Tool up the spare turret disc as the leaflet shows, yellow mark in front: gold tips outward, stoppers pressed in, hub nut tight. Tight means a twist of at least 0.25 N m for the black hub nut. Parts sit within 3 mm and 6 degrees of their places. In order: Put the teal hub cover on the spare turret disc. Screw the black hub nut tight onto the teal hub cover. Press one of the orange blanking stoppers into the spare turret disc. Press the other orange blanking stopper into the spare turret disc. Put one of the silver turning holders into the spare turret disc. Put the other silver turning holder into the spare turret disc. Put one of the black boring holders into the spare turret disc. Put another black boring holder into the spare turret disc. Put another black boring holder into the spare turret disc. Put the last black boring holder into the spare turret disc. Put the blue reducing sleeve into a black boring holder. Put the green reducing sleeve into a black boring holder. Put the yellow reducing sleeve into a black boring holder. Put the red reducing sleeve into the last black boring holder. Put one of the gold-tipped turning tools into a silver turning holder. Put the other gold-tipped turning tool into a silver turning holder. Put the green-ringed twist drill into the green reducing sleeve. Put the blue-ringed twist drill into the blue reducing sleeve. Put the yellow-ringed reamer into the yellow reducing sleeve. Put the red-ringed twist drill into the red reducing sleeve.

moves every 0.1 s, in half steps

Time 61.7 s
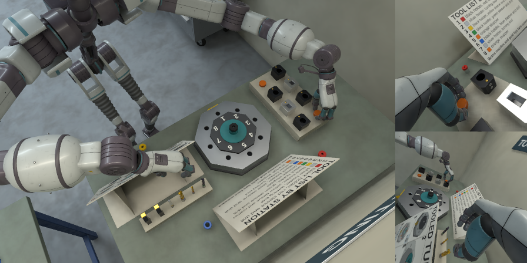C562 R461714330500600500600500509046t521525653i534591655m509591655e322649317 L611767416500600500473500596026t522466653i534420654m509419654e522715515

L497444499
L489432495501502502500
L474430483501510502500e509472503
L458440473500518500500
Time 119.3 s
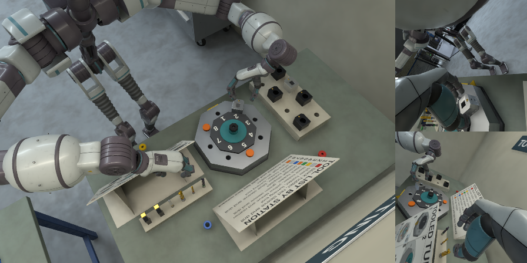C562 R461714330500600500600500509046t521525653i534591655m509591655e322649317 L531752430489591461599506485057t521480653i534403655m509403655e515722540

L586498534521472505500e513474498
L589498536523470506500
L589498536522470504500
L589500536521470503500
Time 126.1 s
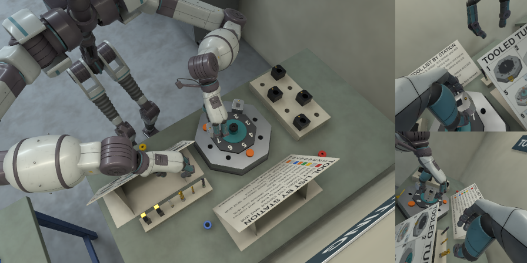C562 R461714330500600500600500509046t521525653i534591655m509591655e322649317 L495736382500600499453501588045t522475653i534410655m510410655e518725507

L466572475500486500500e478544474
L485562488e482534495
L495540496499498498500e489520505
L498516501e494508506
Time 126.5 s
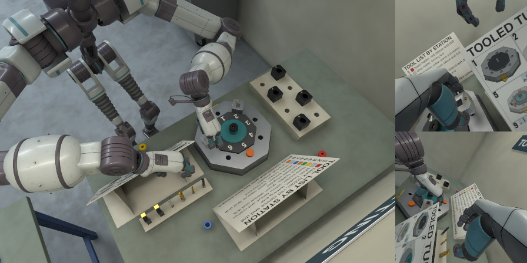C562 R461714330500600500600500509046t521525653i534591655m509591655e322649317 L491750378500600499447501585045t522475653i534410655m510410655e514733504

Le499502503
hold
Lt500479496
hold
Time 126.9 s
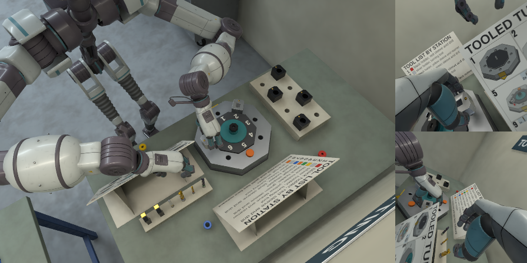C562 R461714330500600500600500509046t521525653i534591655m509591655e322649317 L490751378501600499447501585045t522475653i534410655m510410655e514733505

hold
hold
hold
L500496500500498500500
L501496497502496499500
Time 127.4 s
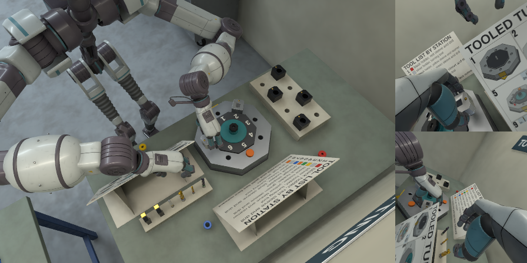C562 R461714330500600500600500509046t521525653i534591655m509591655e322649317 L490751378501600499447501585045t521475653i534411655m510410655e513733505

L501496497
L500496500
L498502501
L498506501
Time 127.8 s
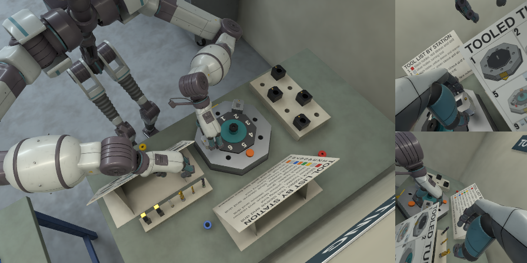C562 R461714330500600500600500509046t521525653i534591655m509591655e322649317 L491752378501600500446501584045t521475653i534411655m510410655e513733504

L498514501
L500520500
L500530500
L500534500
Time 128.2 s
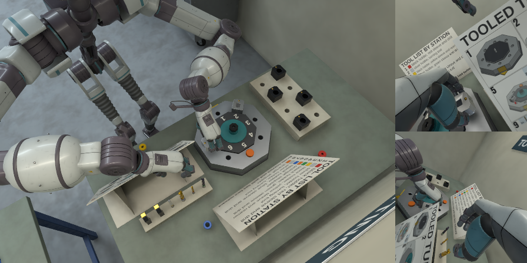C562 R461714330500600500600500509046t521525653i534591655m509591655e322649317 L491757378501600500446501584045t521475653i534411655m510410655e512736505

L499530503
L500516500e498502508
L500504500e501498504
Le501498502
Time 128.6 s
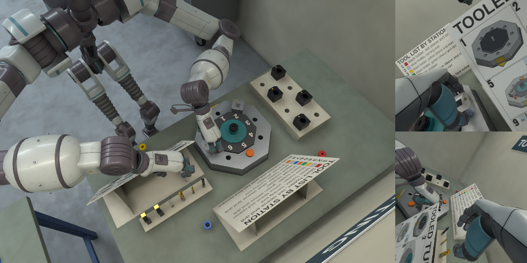C562 R461714330500600500600500509046t521525653i534591655m509591655e322649317 L491762378501600500446501584045t521475653i534411655m510410655e511737507

hold
hold
L498502501500498500500t502484497i499508499m499508498
Lt501494499i500503499m500503499
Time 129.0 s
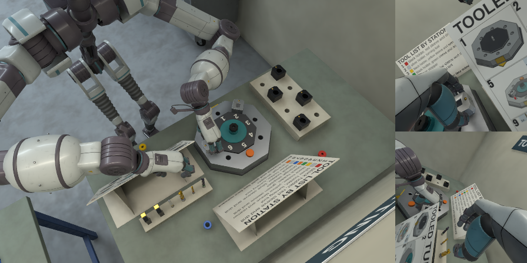C562 R461714330500600500600500509046t521525653i534591655m509591655e322649317 L491762378501600499445501583045t520475653i534411655m509410655e511737507

Lt500501500i500499500m500499500
hold
Lt500501500i500499500
Lt500501500m500499500
Lt500503500i500497500m500497500
Lt501506500i500494500m500494500
Lt501504500
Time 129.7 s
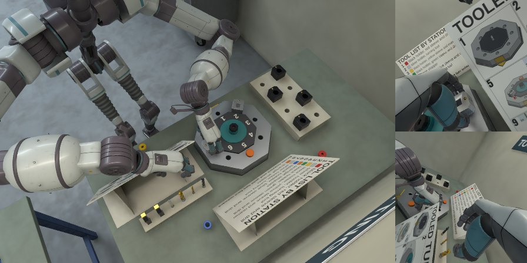C562 R461714330500600500600500509046t521525653i534591655m509591655e322649317 L490763378501600500445501583054t521480653i534406655m510405655e511738507

Lm500498500
L500496500t500499500
L500484500
L503466501
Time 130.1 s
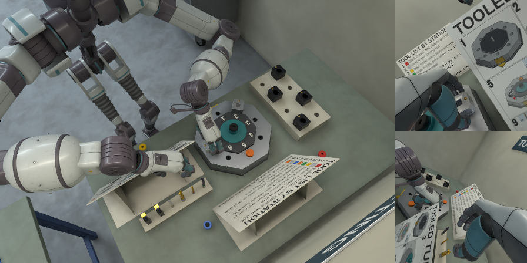C562 R461714330500600500600500509046t521525653i534591655m509591655e322649317 L490761378501600500445501583058t521481653i534403655m510403655e511737506

L507444503500498500500
L512430507500496500500e520468487
L527436515500488500500
L548454525500480500500
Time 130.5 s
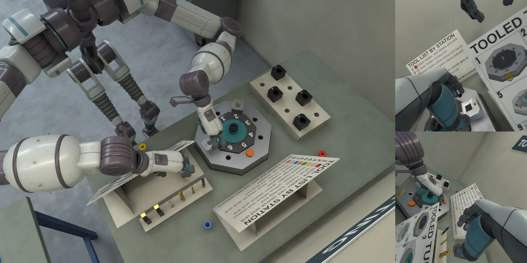C562 R461714330500600500600500509046t521525653i534591655m509591655e322649317 L494749380501600499441501581058t521481653i534403655m510403655e514732505

L569476535501472502500
L584494542501466502500
L590502548500464500500e507486543
L590504548502462499500e506484542
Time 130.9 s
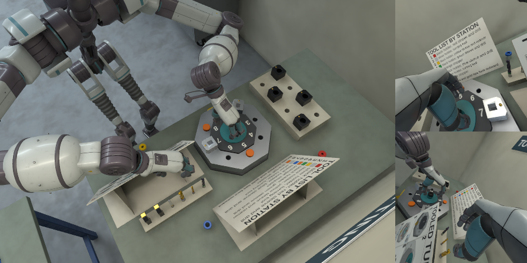C562 R461714330500600500600500509046t521525653i534591655m509591655e322649317 L510746388500600499424501565058t521481653i534403655m510403655e516729512

L590502548502462499500e505488535
L589502546502464499500e502490532
L590506548502464499500e504492531
L589502546499462498500e503490527
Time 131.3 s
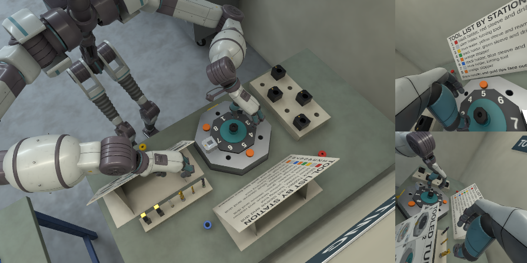C562 R461714330500600500600500509046t521525653i534591655m509591655e322649317 L530746398500600500409500542058t521481653i534403655m510403655e517727520

L590504548501462497500e503490522
L592500547501464497500e502488518
L589504546502464499500e502490513
L590504548500462500500e502492511
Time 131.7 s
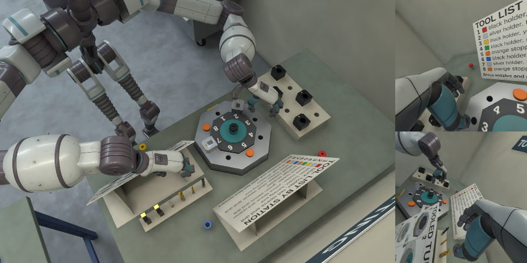C562 R461714330500600500600500509046t521525653i534591655m509591655e322649317 L549747409500600500401500516058t521481653i534403655m510403655e517724524

L590504548499462498500e503492508
L590504548501464497500e504492502
L589502546502464499500e505492497
L589502546502464499500e506492491
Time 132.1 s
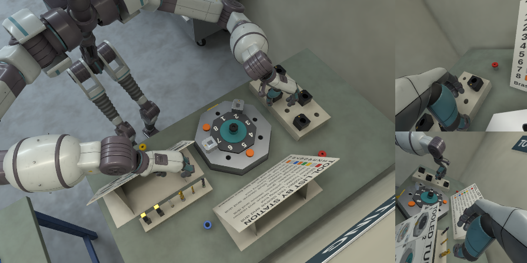C562 R461714330500600500600500509046t521525653i534591655m509591655e322649317 L568748419500600500401500488058t521481653i534403655m510403655e518723525

L591502545501462497500e505492489
L591502545501462497500e506490484
L588504545501464497500e507490481
L584506542502466499500e507492478
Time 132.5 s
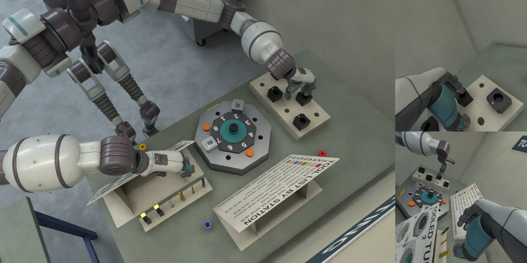C562 R461714330500600500600500509046t521525653i534591655m509591655e322649317 L588749429500600500408500461058t521481653i534403655m510403655e519721522

L568516534501472497500e504496481
L550530524501480497500
L528536513501490497500
L511532505501496497500
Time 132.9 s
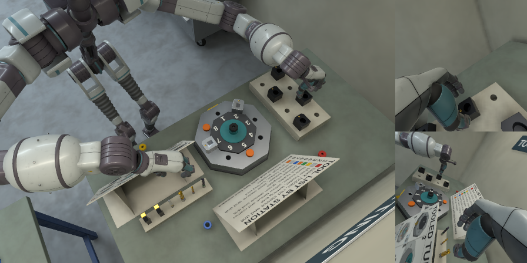C562 R461714330500600500600500509046t521525653i534591655m509591655e322649317 L599754435500600500415501447058t521481653i534403655m510403655e519721519

L502520499
hold
L499500498500500500500
hold
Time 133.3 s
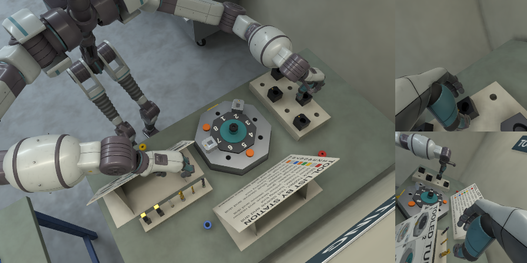C562 R461714330500600500600500509046t521525653i534591655m509591655e322649317 L599756435501600501416501447058t521481653i534403655m510403655e519722519

hold
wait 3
L501512502502500499500
L501524502
L501536502
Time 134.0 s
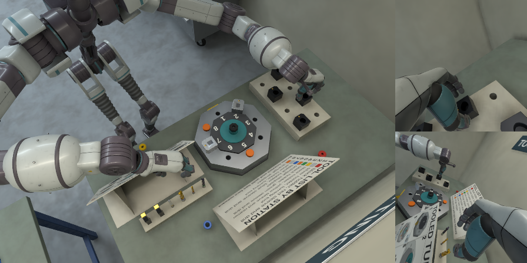C562 R461714330500600500600500509046t521525653i534591655m509591655e322649317 L599759435501600501415502447058t521481653i534403655m510403655e518723519

L503536501
L500530500
L499520498
L500510500
